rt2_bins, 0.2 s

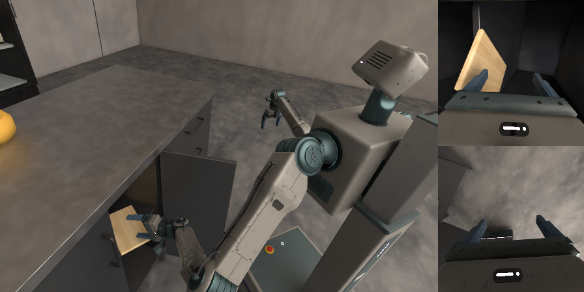R 724 -239 197, 0 0 -100, 0 -100 0, 110. L 367 683 86, 60 74 -28, 18 22 96, 100. Camera -288 718 951, 70 -41 -58, -44 -89 10

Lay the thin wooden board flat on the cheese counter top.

0 128 128 128 128 128 128 0 109 115 128 135 121 113 23
